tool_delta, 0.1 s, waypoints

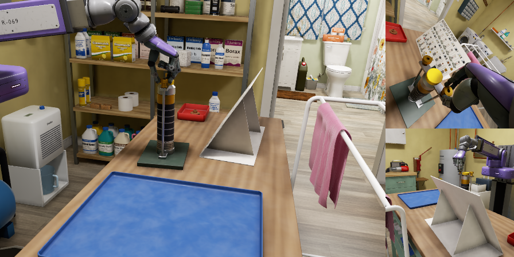R -79 218 1035, -1 100 0, 94 1 34, 20, tips 15 30 122, 24 64 123, 6 65 123, -8 29 71, -16 30 61. Base. Camera 503, 2 34 94, 100 -5 0

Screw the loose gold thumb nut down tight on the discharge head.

R500500499499500580486t502514495i499493498m500491497r500499495l500500498 B500500500
